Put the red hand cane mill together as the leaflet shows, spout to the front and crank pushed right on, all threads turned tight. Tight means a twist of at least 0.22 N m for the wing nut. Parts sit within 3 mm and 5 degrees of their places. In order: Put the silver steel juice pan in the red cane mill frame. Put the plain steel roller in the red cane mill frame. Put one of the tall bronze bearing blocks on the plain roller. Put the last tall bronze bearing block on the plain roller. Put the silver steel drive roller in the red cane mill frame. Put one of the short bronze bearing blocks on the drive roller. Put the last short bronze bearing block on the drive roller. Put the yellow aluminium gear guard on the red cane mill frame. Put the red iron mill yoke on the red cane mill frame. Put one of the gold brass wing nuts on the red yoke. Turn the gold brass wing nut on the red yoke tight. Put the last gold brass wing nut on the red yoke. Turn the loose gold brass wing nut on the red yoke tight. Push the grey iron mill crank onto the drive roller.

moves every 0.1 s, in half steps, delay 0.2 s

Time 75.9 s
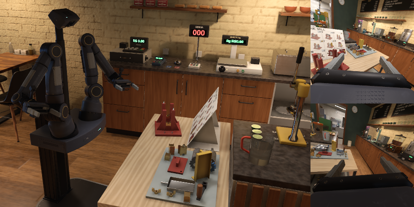C521 R383644569581507441447466422110e363586653 L466656709556507417418489444110e390587751

hold
B501499504
B503497513
B507493526
B510490539
B513488550
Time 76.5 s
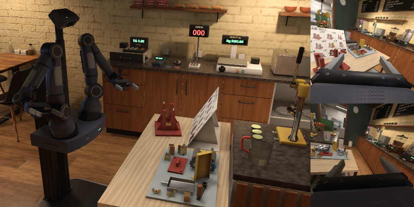C521 R387643569582507444449466421110e364586652 L465656711558507419419489442110e389587751

B516486559
B519484567
B520482574
B520482575
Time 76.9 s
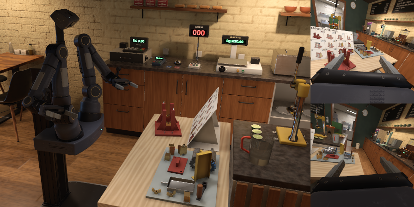C521 R410643566590507457462466414110e373586645 L465656718570507429430489430110e384587746

B521481578
B520482575
B519483568
B517484564
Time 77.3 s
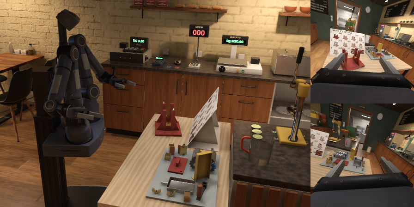C521 R444644567597507479482466408110e390586637 L463656729584507446447489416110e378587738

B514487553
B512489544
B508492531
B505496518
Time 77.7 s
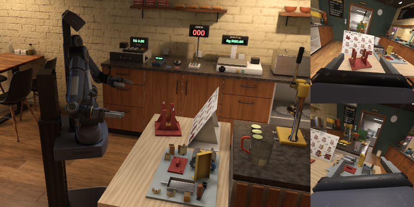C521 R470644575600507497499466406110e405586633 L460656737592507462463489408110e374587730

hold
hold
hold
hold
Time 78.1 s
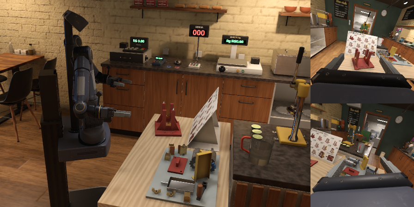C521 R477644577600507501503466406110e410586633 L459656739594507467467489406110e373587728

hold
E499500
E486501
E459502
E425503
E397504
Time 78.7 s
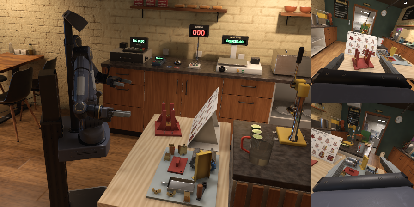C521 R476644577600507501503466406110e410586633 L459656739594507466467489406110e373587728

E382505
E386505
E408504
E442503
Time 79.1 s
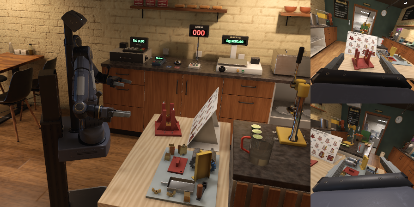C521 R476644577600507501503466406110e410586633 L459656739594507466467489406110e373587728

hold
hold
hold
hold
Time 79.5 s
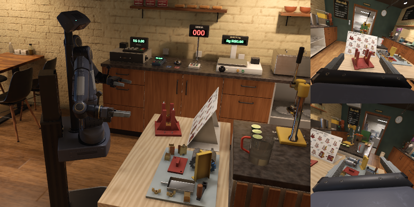C521 R476644577600507501503466406110e410586633 L459656739594507466467489406110e373587728

hold
hold
R504506507494502506460
R509512514486504515460
R514518517479506521460
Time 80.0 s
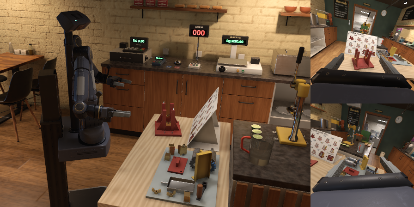C521 R476644577600508501503466406110e410586633 L459656739594507466467489406110e373587728

R519524515476506524500
R523530512475504527460
R525532507473504527460
R526534502472504526460
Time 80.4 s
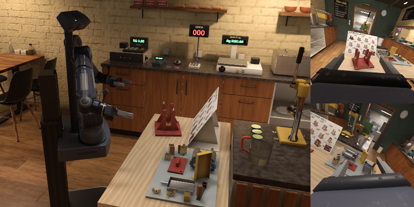C521 R480648581597523495506452412079e408588643 L459656739594507467467489406110e373587728

R527534498472502526467e510504518
R527534493472500526500e514502510
R529534491471500526500e513500502
R528536489472500524500e513496494
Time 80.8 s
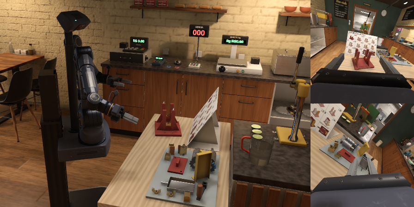C521 R486656581591539486516437424024e408589649 L459656739594507467467489406110e373587728

R527536487472500524500
R528536483472498526500
R529536480472498526500
R533538477472498526500
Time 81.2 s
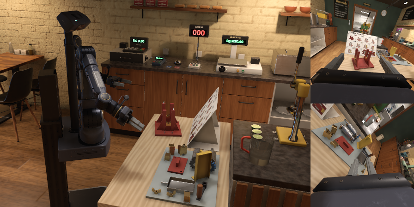C521 R492664578582552477529427439024e411589648 L459656739594507466467489406110e373587728

R532540475473498527500
R533542473474496529500
R536542469476496529500e546492439
R538546467480498529500e546494420
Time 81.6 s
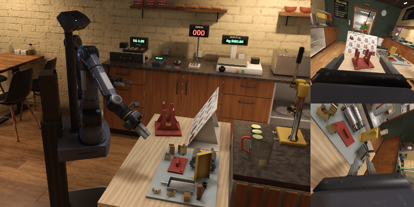C521 R499672573571562467545423455024e416586639 L459656739594507466467489406110e373587728

R539548464483498533500e529500380
R538548463488496535500e515514342
R540548460493496536500
R535550464501496537500
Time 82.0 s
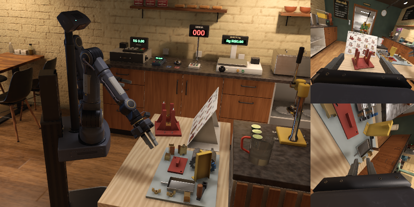C521 R508682566557572459564431467024e424585620 L459656739594507466467489406110e374587728

R533546466505496536500
R530544469511494534500
R529542472515492533500
R525538473519492532500
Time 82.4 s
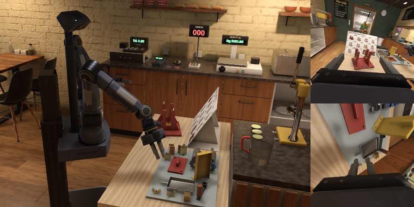C521 R516693558537585462581451469024e430595586 L459656739594507466467489406110e374587728

R524534476520490531500
R521530479521488527500
R519528481522488524500
R518524484524488522500
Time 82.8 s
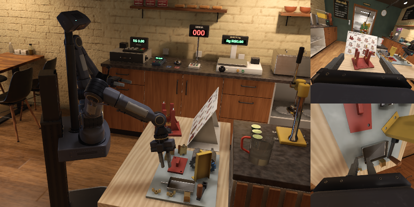C521 R522701553517596477592476470024e439611567 L459656739594507466467489406110e374587728

R517522486523488520500
R512516490519490515500
R506510494513492508500
R501502497508496504500
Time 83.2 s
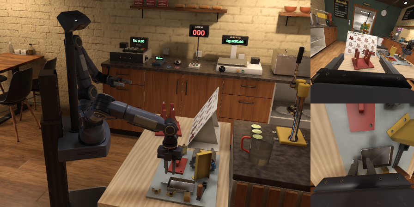C521 R526706549503600496597496476024e448625559 L459656739594507466467489406110e374587728

R500498500
hold
hold
hold
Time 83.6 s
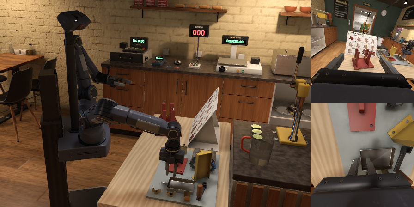C521 R526708549500600501598500478024e451630557 L459656739594507466467489406110e373587728

hold
hold
R497496503
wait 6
R494516502498502501500
R492534502
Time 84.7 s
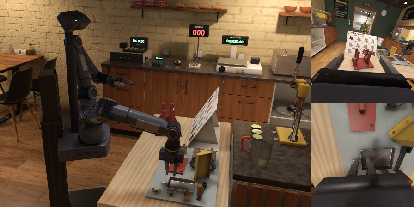C521 R526707549500600500598500478024e451630557 L459656739594507466467489406110e374587728

R492536502500502500500
R494530502
R496528501499502498500
R498524501
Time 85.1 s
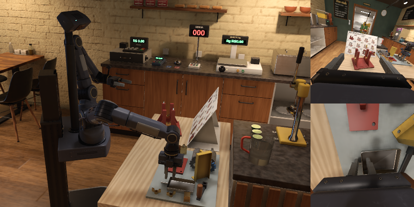C521 R525714549500600500597500477024e451632556 L459656739594507466467489406110e373587728

R498514501
hold
R499498503
R499498503500500500476
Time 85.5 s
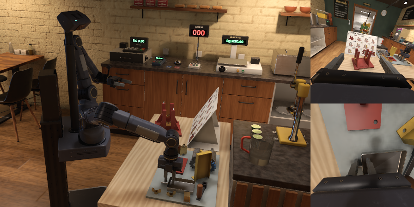C521 R525718549500600500597500476024e451634555 L459656739594507466467489406110e373587728

hold
hold
hold
hold
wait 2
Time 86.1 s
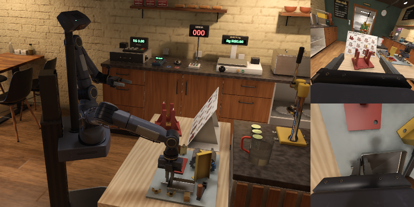C521 R525718549500600500597500476003e451634555 L459656739594507466467489406110e374587728

hold
R492478507
R483462518
R466452538499498498500
R447456559500496500500
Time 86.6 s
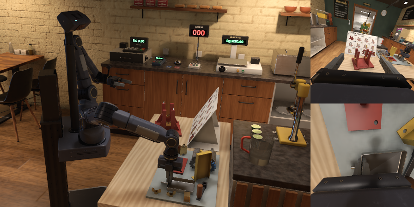C521 R525717549500600500597500476003e451633555 L460656739594507466467489406110e373587728

R438458574500494500500
R438464581
R437468587499496498500
R439470593500496500500
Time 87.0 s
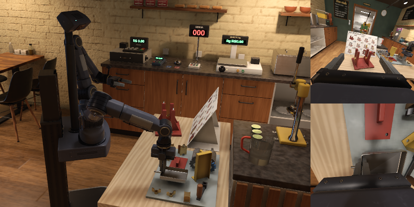C521 R515709561500600500598500479003e443621560 L459656739594507466467489406110e374587728

R442474594500494500500
R446476595
R449480596500496500500e475454552
R450482600500496500500e478456557
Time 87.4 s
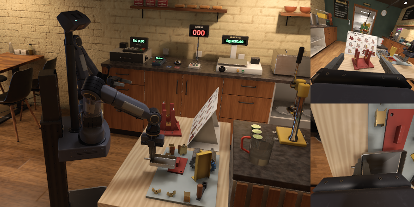C521 R502703580500600500598500482003e434607570 L459656739594507466467489406110e373587728

R452486599502496499500
R456488600501496497500
R459490601499494498500
R459490603500494500500
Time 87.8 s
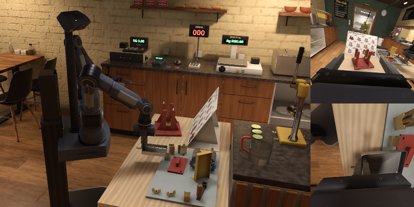C521 R492700600499600500599501485003e430597582 L459656739594507467467489406110e373587728

R461492603502496499500
R463496602502496499500
R465498608502494499500e569542440
R469500606e606560439
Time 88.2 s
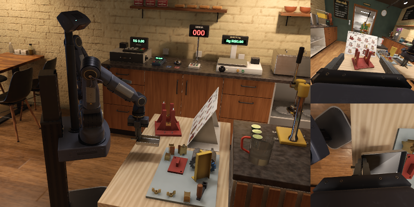C521 R483698622499600499599501488003e429592592 L459656739594507467467489406110e373587728

R473502605501496497500e622558474
R474504603499496498500
R475504607500494500500
R478504608502494499500
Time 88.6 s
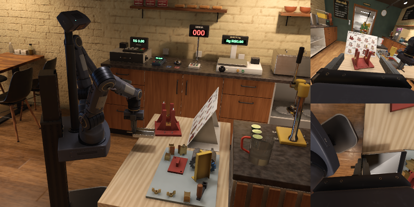C521 R476699644500600500600500492003e449603582 L459656739594507467467489406110e374587728

R482506609
R484508608501496497500
R489512611501494497500
R495514609501494497500e564538608
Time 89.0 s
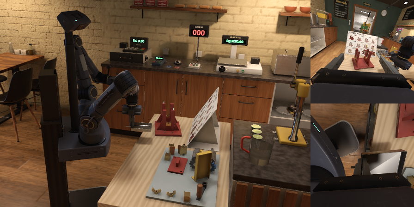C521 R471701667499600499600501495003e471609596 L459656739594507467467489406110e373587728

R505516601502496499500e549540600
R513520594502496499500e536538593
R522520583501496497500e526536580
R528520569501496497500
